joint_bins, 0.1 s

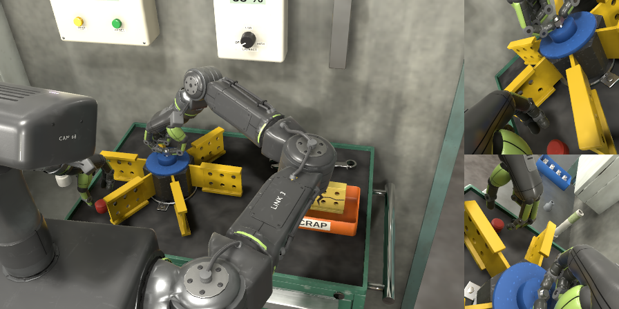R joints 89 23 -80 77 104 -67 -30, 531 3 1064, 0 -1 -100, 15 99 -1, 3, tips 18 34 105, 18 60 107, 6 43 70, -9 40 62, -21 39 56. L joints 97 54 -98 131 56 -70 70, 433 148 1018, 1 0 -100, -97 23 -1, 43, tips 15 -18 125, 24 -76 125, 6 -76 125, -10 -40 66, -21 -39 59. Torso joints 458. Base. Camera -324 -349 1762, 77 18 -62, 18 -98 -6

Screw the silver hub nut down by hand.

134 132 120 143 105 136 179 0 127 127 129 127 129 129 128 128 128 128 128 128 128 128 128 128 128 128 128 128 128 128 114 128 128 128 128 128 128 128 128 128 128 128 128 128 128 128 128 128 128 128
